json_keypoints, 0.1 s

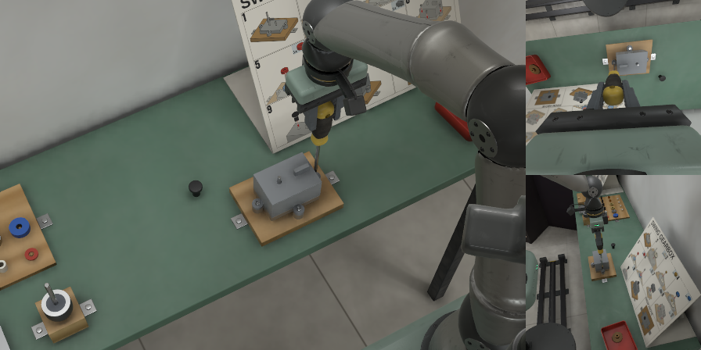R 450 32 220, 0 -2 -100, 1 100 -2, 31. Camera -165 480 1331, 44 -25 -86, -47 -88 1
{"arm": {"points": [450.3, 34.2, 340.4, 449.7, 6.6, 220.8, 450.3, 57.8, 219.9]}}

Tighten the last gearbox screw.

{"arm": {"points": [449.7, 34.8, 340.6, 460.7, 12.2, 221.1, 440.0, 52.2, 220.1]}}
